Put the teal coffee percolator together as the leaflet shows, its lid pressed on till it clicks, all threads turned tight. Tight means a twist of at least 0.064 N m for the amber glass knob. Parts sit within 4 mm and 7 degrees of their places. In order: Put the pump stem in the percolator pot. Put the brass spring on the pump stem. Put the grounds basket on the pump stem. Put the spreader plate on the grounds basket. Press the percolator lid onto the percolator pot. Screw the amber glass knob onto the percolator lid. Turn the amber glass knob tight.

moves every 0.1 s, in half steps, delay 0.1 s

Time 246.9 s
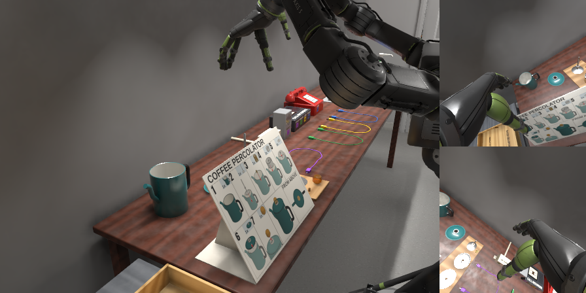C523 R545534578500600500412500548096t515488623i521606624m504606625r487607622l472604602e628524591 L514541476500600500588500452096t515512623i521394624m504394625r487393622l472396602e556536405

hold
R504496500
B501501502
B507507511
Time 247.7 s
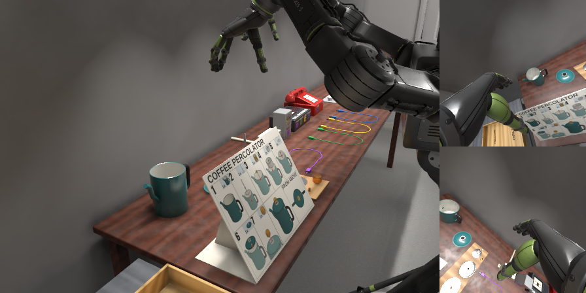C523 R523533561500600499407500538096t515488623i521606624m504606625r487607622l472604602e603524581 L503540456500600500592500462096t515512623i521394624m504394625r487393622l472396602e552536389

B541545565
B541546566
B539544563
B536540559
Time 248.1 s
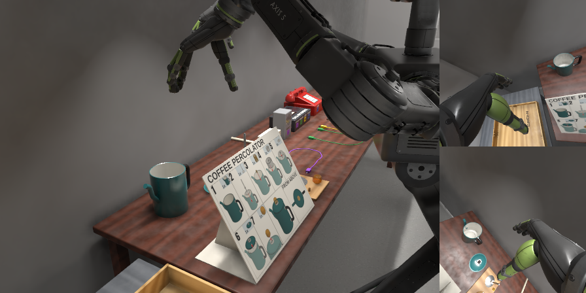C523 R484534521501600500402501519096t515488623i521606624m504606625r487607622l472604602e560524560 L485541415501600500598499481096t515512623i521394624m504394625r487393622l472396602e548536360

B530534551
B523526539
B516517525
B507507510
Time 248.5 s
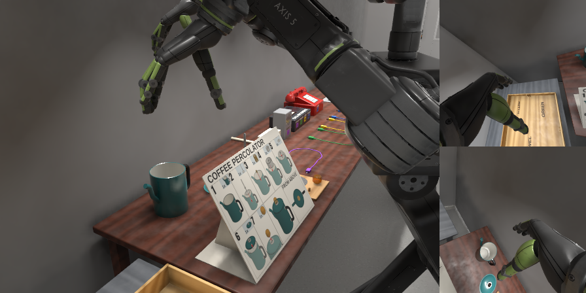C523 R465533493501600501400501507096t515488623i521606624m504606625r487607622l472604602e536524542 L480541387500600501600500493096t515512623i521394624m504394625r487393622l472396602e549535342

hold
hold
hold
hold
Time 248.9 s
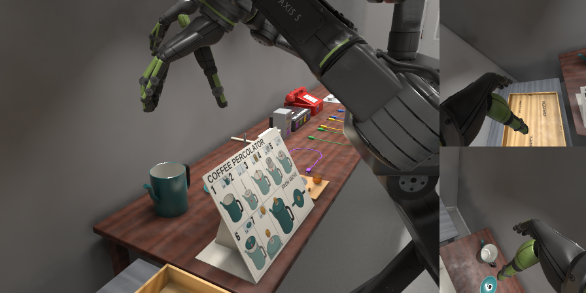C523 R467533495500600500400500507096t515488623i521606624m504606625r487607622l472604602e536524542 L482540390500600500600500493096t515512623i521394624m504394625r487393622l472396602e548535342

hold
hold
hold
hold
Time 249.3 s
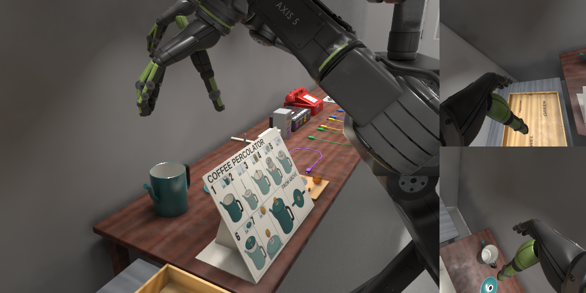C523 R465534493501600500400501506096t515488623i521606624m504606625r487607622l472604602e535524541 L480541388500600500600500493096t515512623i521394624m504394625r487393622l472396602e548536342

hold
R504498504 E499500
E484504
L500500498 E456510
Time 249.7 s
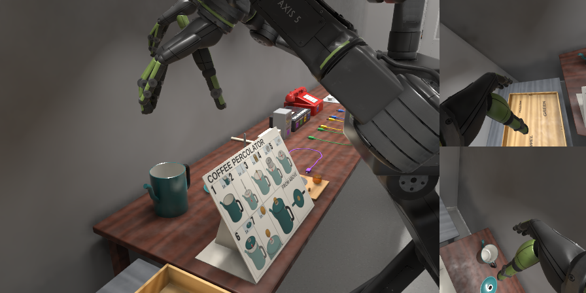C523 R466533494500600500400500506096t515488623i521606624m504606625r487607622l472604602e536524541 L481540389500600500600500493096t515512623i521394624m504394625r487393622l472396602e548535342

E422519
E393525
E378529
E382528
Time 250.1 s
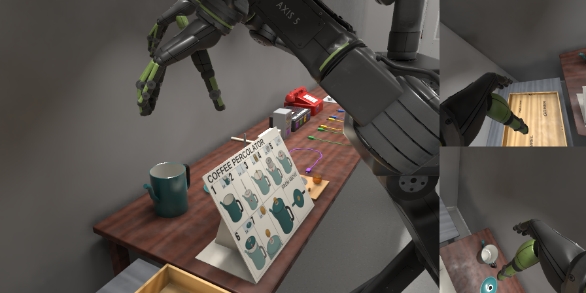C523 R466533493500600500400500506096t515488623i521606624m504606625r487607622l472604602e536524541 L480541388500600500600500493096t515512623i521394624m504394625r487393622l472396602e548536341

E402523
R503498501 E436515
hold
hold
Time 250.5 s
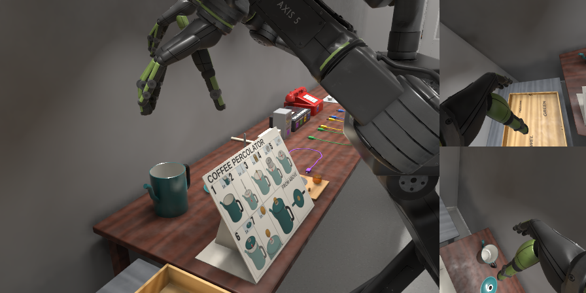C523 R466533493500600500400500506096t515488623i521606624m504606625r487607622l472604602e536524541 L481541388500600500600500493096t515512623i521394624m504394625r487393622l472396602e548536341

hold
hold
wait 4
R504500499497500500500
R505500491492500500500
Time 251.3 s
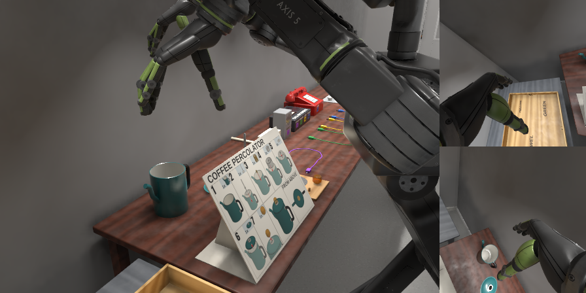C523 R466533493500600500400500506096t515488623i521606624m504606625r487607622l472604602e535524541 L481541388500600500600500493096t515512623i521394624m504394625r487393622l472396602e548536341

R507502484484498499500e500504506
R507504479480498498500e503502508
R509504473476498496500e503500508
R514504466470498493500e504502510
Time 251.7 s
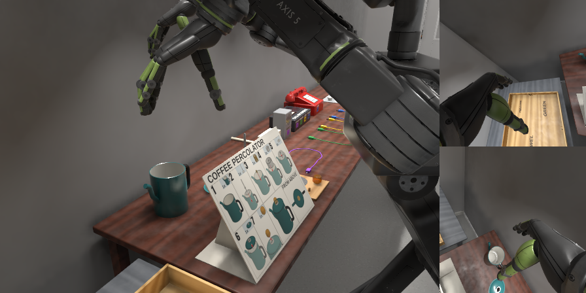C523 R467534488502599488400503505096t515488623i521606624m504606625r487607622l472604602e536524543 L481541388500600500600500493096t515512623i521394624m504394625r487393622l472396602e548536341

R516500460465500494500e504504513
R520498456459502491500e505506515
R526496453453502485500e505506518
R529492453449502481500e506506520
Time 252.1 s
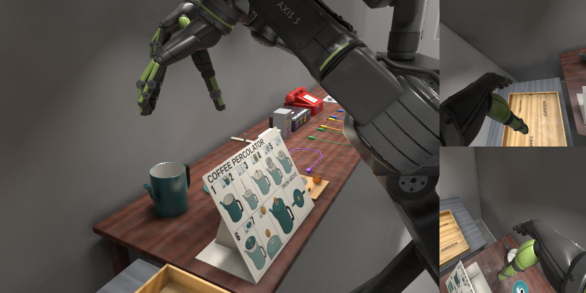C523 R470535477508591460401511504096t515488623i521606624m504606625r487607622l472604602e538525546 L481541388500600500600500493096t515512623i521394624m504394625r487393622l472396602e548536341

R532484450444504477500e507508521
R536476451441508471500e507508521 L503498503
R539468454437510464500e509508522
R536462460434512459500e512510525
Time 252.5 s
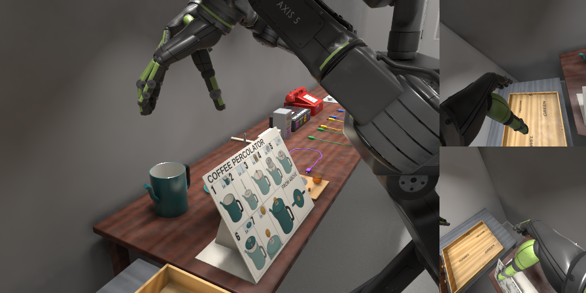C523 R478530465521564426405531499096t515488623i521606624m504606625r487607622l472604602e540526552 L480541388500600500600500493096t515512623i521394624m504394625r487393622l472396602e548536341

R533452468433514452500e512512525
R529444478430516443500e513512527
R520440491428518436500e515512528
R510438504428520431500e515512528
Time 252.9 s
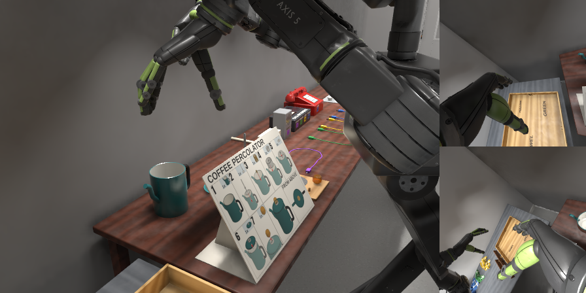C523 R484517457525508403423562485096t515488623i521606624m504606625r487607622l472604602e543529558 L481541388500600500600500493096t515512623i521394624m504394625r487393622l472396602e548536342

R497440517428520425500e515516528
R485446530428520419500e517514528
R471458544426520412500e520512528
R463470556428522408500e520514528
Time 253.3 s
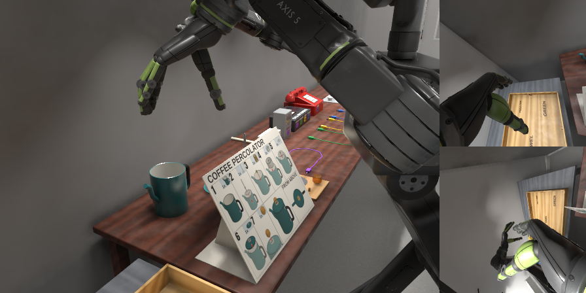C523 R480503462495449414463580454096t515488623i521606624m504606625r487607622l472604602e548531564 L481541388500600500600500493096t515512623i521394624m504394625r487393622l472396602e548536341

R453488566429522407500e520516528
R449508573430522405500e522514526
R446532579429522404500e520516525
R448552583429524404500
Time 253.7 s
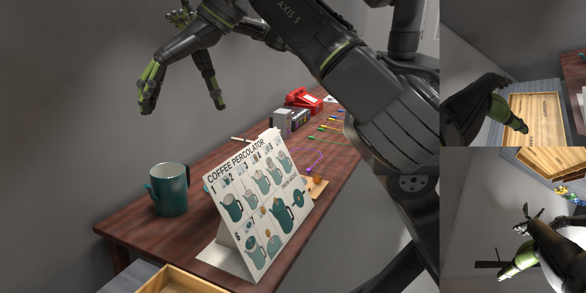C523 R467502478438436454504556417096t515488623i521606624m504606625r487607622l472604602e553534570 L481541388500600500600500493096t515512623i521394624m504394625r487393622l472396602e548536342

R454574591430526402500
R464594604427532402500
R480612616426538404500
R498628626425542405500
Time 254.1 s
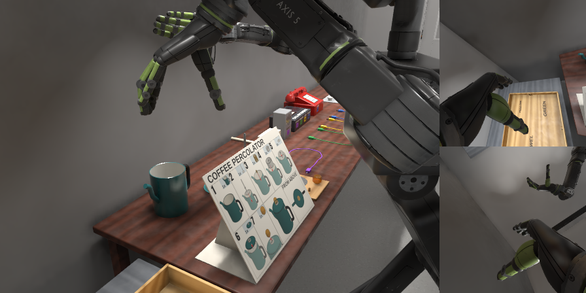C523 R456523501401487497503498400096t515488623i521606624m504606625r487607622l472604602e560539578 L480541388500600500600500493096t515512623i521394624m504394625r487393622l472396602e548536341

R521632623430544411500e550538537
R542632612436546416500e553538534
R560626596442546422500e553532529
R571616579448544427500e551528525
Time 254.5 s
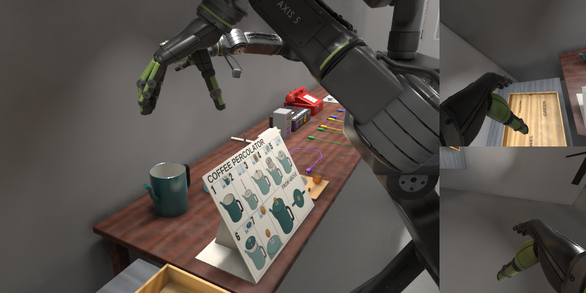C523 R462555528419555518456462419096t515488623i521606624m504606625r487607622l472604602e573547585 L481540389500600500600500493096t515512623i521394624m504394625r487393622l472396602e548536342

R582606568453542433500
R587592556461538440500
R589578549468536447500
R586564544474534452500
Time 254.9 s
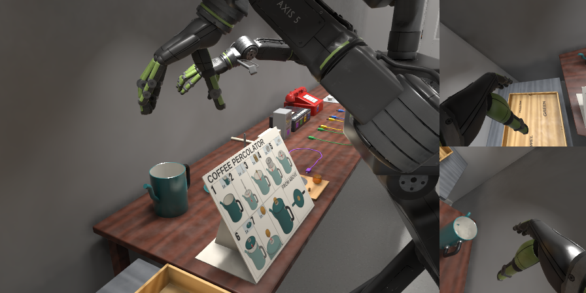C523 R482579542460591512418471451096t515488623i521606624m504606625r487607622l472604602e585552590 L481540389500600500600500493096t515512623i521394624m504394625r487393622l472396602e548536342

R579552540481530459500
R570540534485524466500
R560530527490520473500
R547520520491516480500
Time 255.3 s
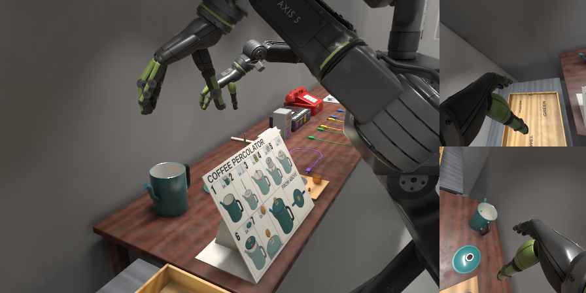C523 R499590550490599503404491473096t515488623i521606624m504606625r487607622l472604602e595554591 L481540389500600500600500493096t515512623i521394624m504394625r487393622l472396602e548536342

R536514515494512486500
R523508508497508492500
R513502504500504494500
hold
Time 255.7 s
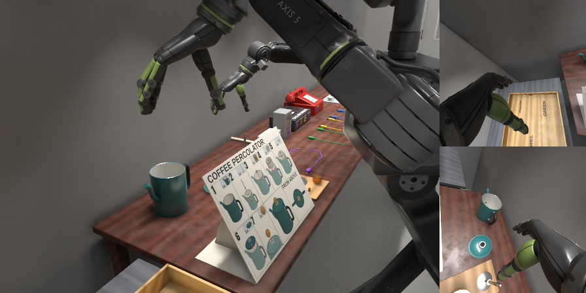C523 R506594553499600500402499482096t515488623i521606624m504606625r487607622l472604602e598555592 L481540389500600500600500493096t515512623i521394624m504394625r487393622l472396602e548536342

hold
hold
hold
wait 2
R503496497
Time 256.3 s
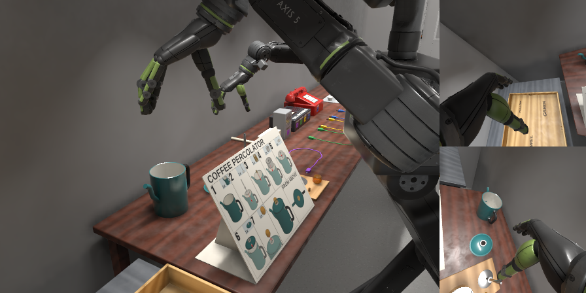C523 R507593552500600500402500481096t515488623i521606624m504606625r487607622l472604602e598554592 L481540389500600500600500493096t515512623i521394624m504394625r487393622l472396602e548536342

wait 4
Ri501500500r500494501l500499501
Ri502500500m501500500r500467498l502482507
Rm502500500r502438474l505451500
Ri502500500r502444453l507437474
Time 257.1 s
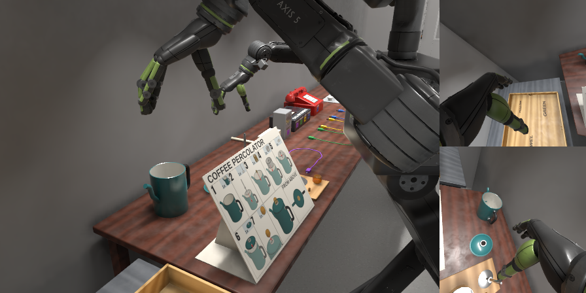C523 R507593552500600500402500481096t515488623i523605624m505606625r487571618l474583609e598554592 L481540389500600500600500493096t515512623i521394624m504394625r487393622l472396602e548536342

Rr503469452l505456454
Rl503484459
hold
Rl501500496
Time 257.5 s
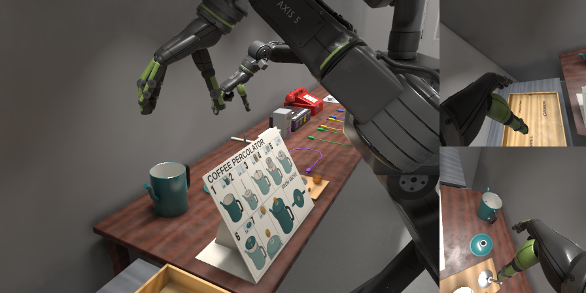C523 R507593552500600500402500481096t515488623i524605624m506606625r490540571l478539562e598554592 L481540389500600500600500493096t515512623i521394624m504394625r487393622l472396602e548536342

R507502507t500510501i500486501m500489500r500500496l500500497
R516510524500498500500t500512501i500485501m500488500l500500498
R526522542500496500500t500513501i500487500m500488500
R536536560500492500500t500512500i500489500m500488500
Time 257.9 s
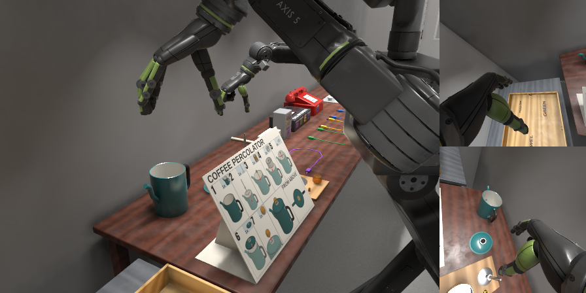C523 R509596557500600500402500480078t515499624i524591625m506595625r490540567l478539560e603555592 L480541389500600500600500493096t515512623i521394624m504394625r487393622l472396602e548536342

R544550567500492500500t500513500i500488500m500488500
R545562560499492501500t500512500i500488500m500488500
R539564546500494500500t500512500i500488500m500488500
R527552529501496501500t500511500i500488500m500488500
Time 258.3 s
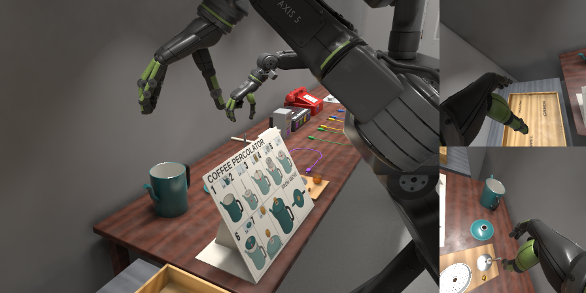C523 R518609570500600499403500474049t515514624i524576625m506580625r490540567l478539560e615557591 L481540389500600500600500493096t515512623i521394624m504394625r487393622l472396602e548536342

R516534515t500510500i500489500m500488500
R507514504500498500500t500509500i500494500m501489500
Rt500508500i500496500m501495500
Rt500504500m500496500
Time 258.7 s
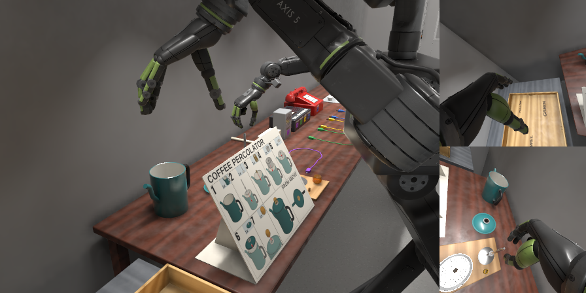C523 R520614572500600500404499473026t515525625i524566626m507567626r490540567l478539560e617557590 L480541389500600500600500493096t515512623i521394624m504394625r487393622l472396602e548536342

Rt500500499m500499500
Rt500504499i499497499m500496499r500501498l501500499
R503500497t500504500i500495500m500495500r500501499l501500500
R503522497i500495500m500495500
R501546496t500503500i500496500m500495500
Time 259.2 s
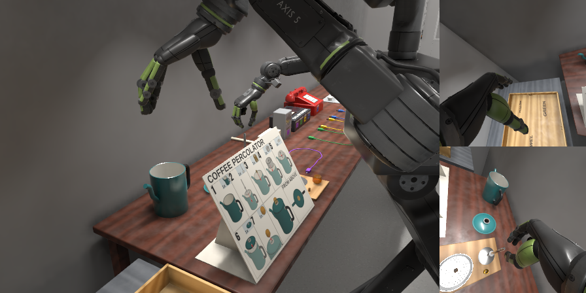C523 R520614572499600500404499473017t515530624i524562625m506562625r490540566l479539559e617557590 L481540389500600500600500493096t515512623i521394624m504394625r487393622l472396602e548536342

R501554496t500504500i500495500m500495500
R503550497t500504500i500495500m500495500
R501530499t500504500i500495500m500495500
R501510499500498500500t500504500i500494500m500495500
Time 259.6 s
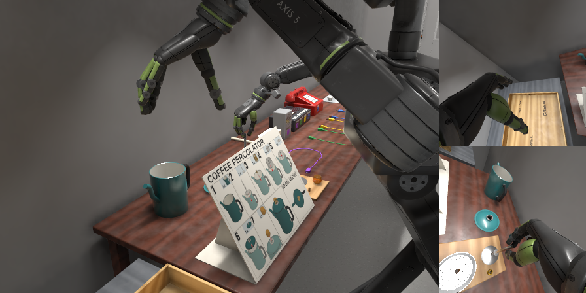C523 R520626571500600499404500473007t515534624i524556626m506556625r490541566l479539560e615557591 L480541389500600500600500493096t515512623i521394624m504394625r487393622l472396602e548536342

Rt500504500i500495500m500495500
R501496499501498501500t500502500m500499500
R501496499501496501500t500503499i499499499m500498499r500500499l500500499
R503498500500496500500r500500498l500500498
